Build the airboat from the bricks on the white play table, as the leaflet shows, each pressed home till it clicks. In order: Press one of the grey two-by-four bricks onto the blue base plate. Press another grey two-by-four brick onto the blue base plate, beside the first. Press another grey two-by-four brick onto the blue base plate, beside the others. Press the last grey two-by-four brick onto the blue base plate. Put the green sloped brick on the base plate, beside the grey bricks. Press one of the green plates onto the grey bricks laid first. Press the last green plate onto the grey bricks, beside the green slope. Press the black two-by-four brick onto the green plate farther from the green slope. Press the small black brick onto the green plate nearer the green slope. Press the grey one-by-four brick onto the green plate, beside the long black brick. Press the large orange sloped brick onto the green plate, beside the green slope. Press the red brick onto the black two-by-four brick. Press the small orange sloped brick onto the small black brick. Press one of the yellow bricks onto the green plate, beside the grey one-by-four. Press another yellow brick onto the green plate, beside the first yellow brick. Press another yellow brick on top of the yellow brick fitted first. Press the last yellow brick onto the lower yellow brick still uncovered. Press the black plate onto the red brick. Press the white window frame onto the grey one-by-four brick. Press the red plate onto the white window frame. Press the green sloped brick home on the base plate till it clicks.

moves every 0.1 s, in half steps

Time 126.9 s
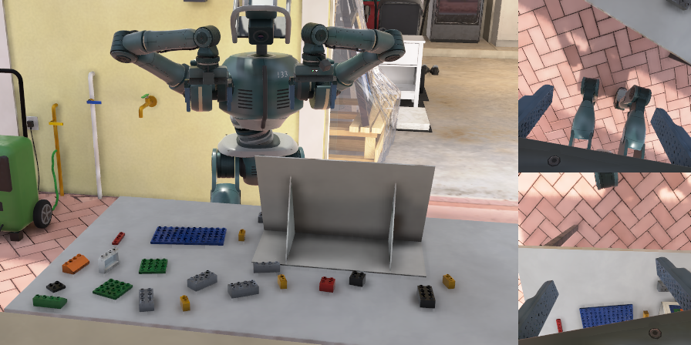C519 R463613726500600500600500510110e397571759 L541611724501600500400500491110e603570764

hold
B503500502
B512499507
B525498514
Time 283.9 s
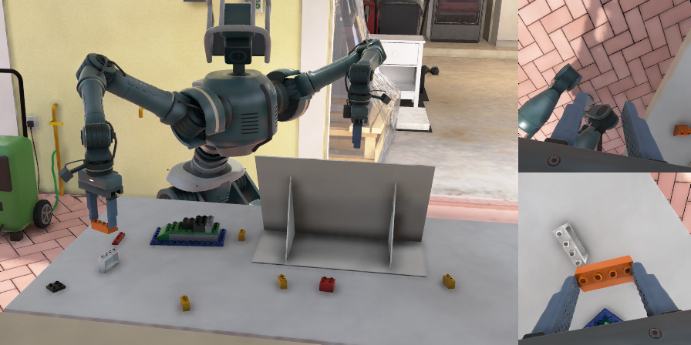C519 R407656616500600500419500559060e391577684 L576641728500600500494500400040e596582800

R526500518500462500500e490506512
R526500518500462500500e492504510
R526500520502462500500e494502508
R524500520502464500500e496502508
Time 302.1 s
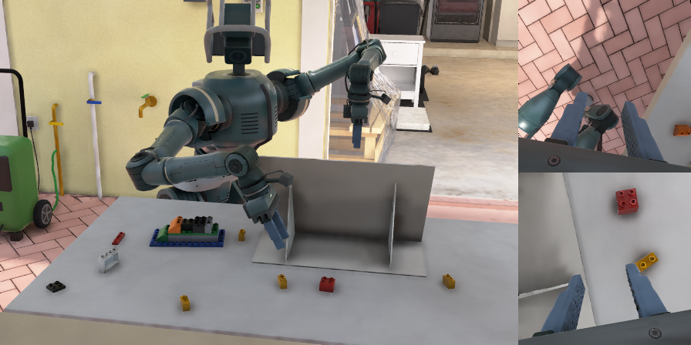C519 R515660597545589489481497402048e429632641 L576641728500600500494500400040e596581800

R587500437496506482500
R587506439496506482500
R583514441496506482500
R569526449498506484500
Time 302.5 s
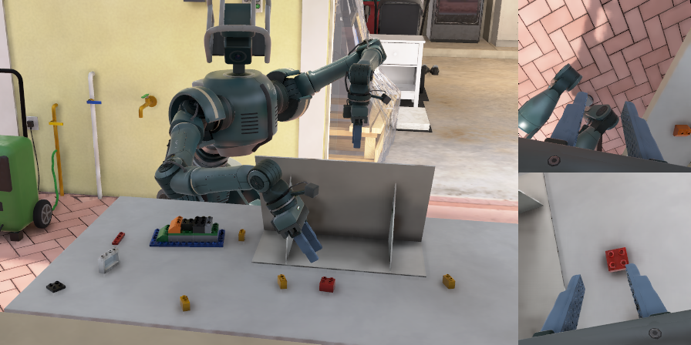C519 R534661584555582486477499403048e448636638 L576641728500600500494500400040e596581800

R554534459498504486500
R532536476496504488500
R514530488496502492500
R502518494498502496500
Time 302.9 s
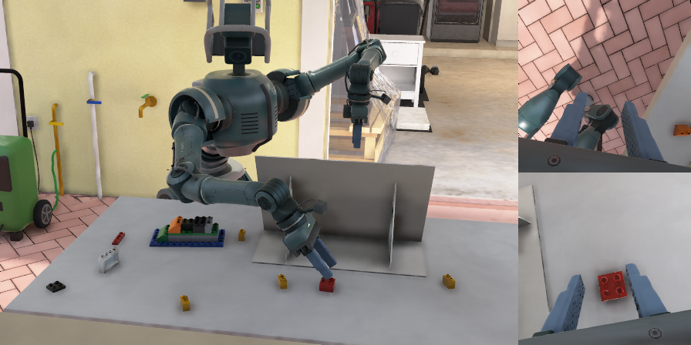C519 R542669578562577484475500403048e455639639 L576641728500600500494500400040e596581800

R500506498
hold
hold
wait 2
R498508496
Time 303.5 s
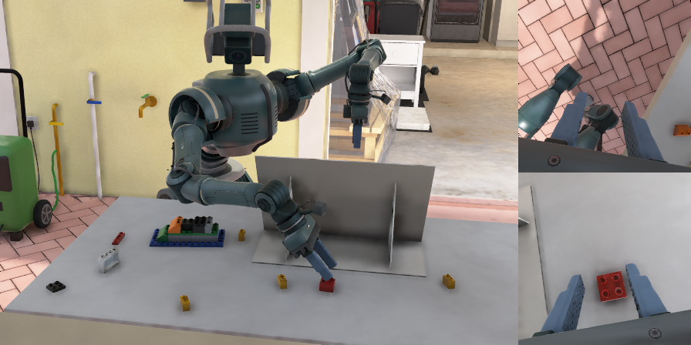C519 R542669578562577483474500403048e455639639 L576641728500600500494500400040e596582800

R496518494
R496528496
R498532500
R500530502
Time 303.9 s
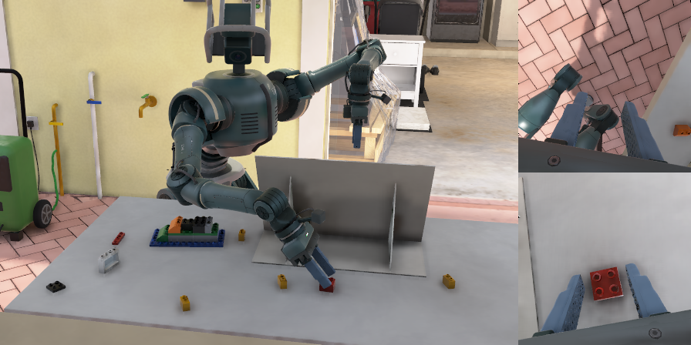C519 R541674577562577483474500403048e455641640 L576641728500600500494500400040e596582800

R500522500
R500512500
hold
hold
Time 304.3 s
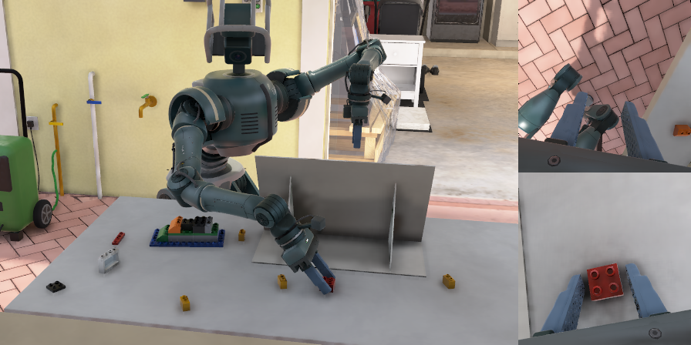C519 R541678578562577483474500403048e455642640 L576641728500600500494500400040e596582800

R500498500500500500460
R498500498500500500460
R498500498500500500460
R500500500500500500461
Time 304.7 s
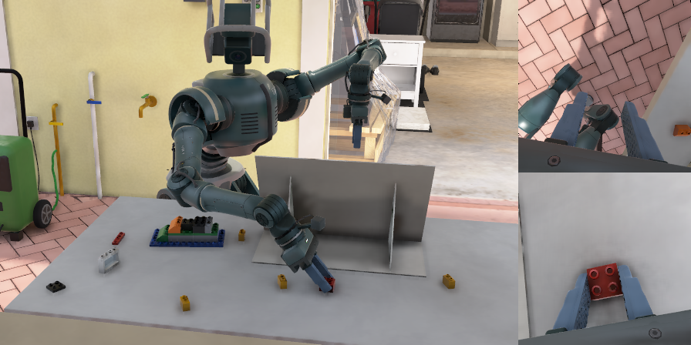C519 R541678577562577483474500403032e455642640 L576641728500600500494500400040e596582800

hold
hold
R500496500
R500476500
R498452500500498500500
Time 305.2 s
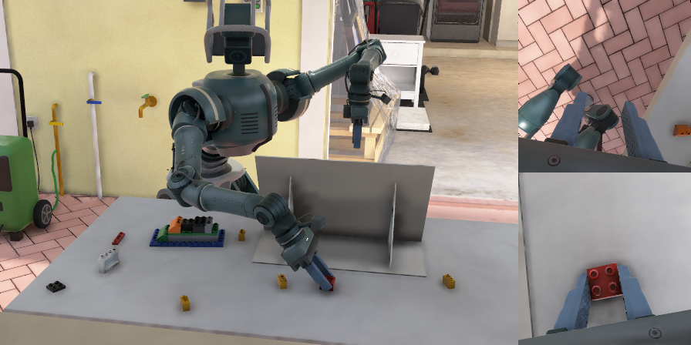C519 R541676578562577483474500403031e455642640 L576641728500600500494500400040e596582800

R484430508500486500500
R468422518500476500500
R442434529500470500500
R424456539502468498500
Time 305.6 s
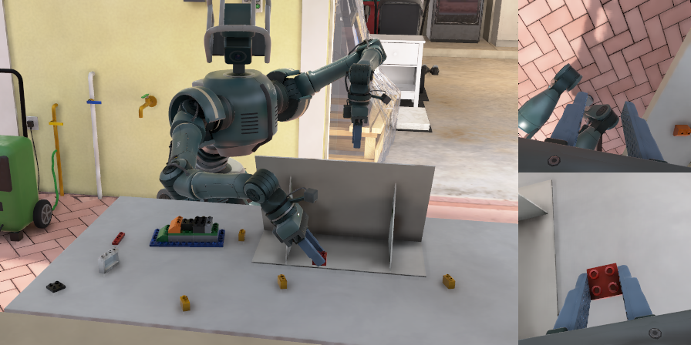C519 R534661581564577492488499401031e449636638 L576641728500600500494500400040e596582800

R410480545502466498500
R406492547502466500500
R404498547502468500500
R404500547502468500500
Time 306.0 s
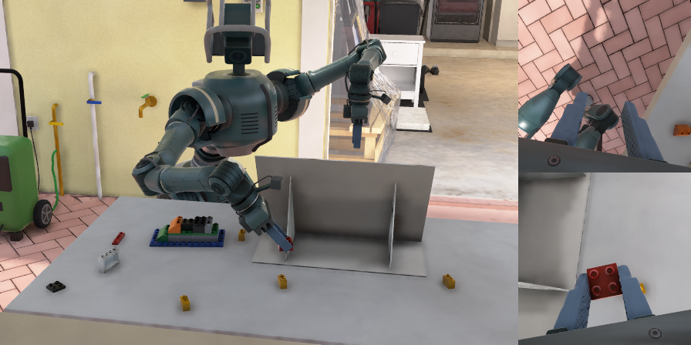C519 R515658591564576507512499401031e431635641 L576641728500600500494500400040e596582800

R402500547502466500500
R402500547502466500500
R402500547500468500500
R402502547500468500500
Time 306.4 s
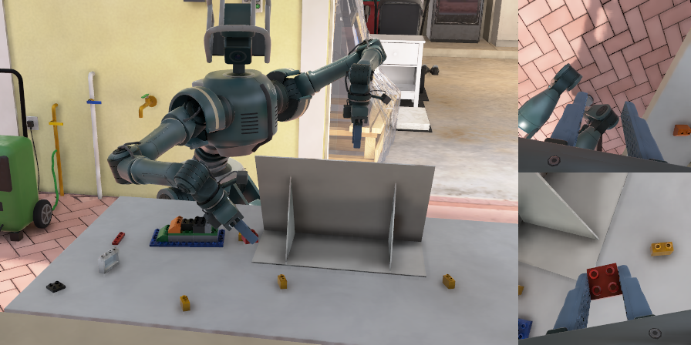C519 R494658601560577522535499406031e414628646 L576641728500600500494500400040e596582800

R400502545502468500500
R402502545502466500500
R400502547500466500500
R402508547500468500500
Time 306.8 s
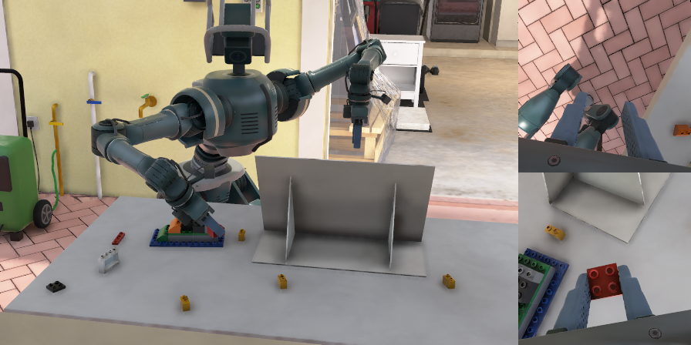C519 R474658611553577536557499418031e403611653 L576641728500600500494500400040e596582800

R412526539502470500500
R426548533502472500500
R456564520500482502500
R484568508500494502500
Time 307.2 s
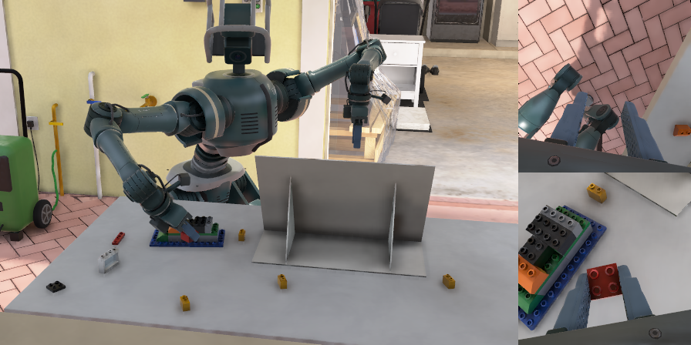C519 R459667618546576546571500429031e400604656 L576641728500600500494500400040e596582800

R498556500
R500540500
R500524500
R500516500
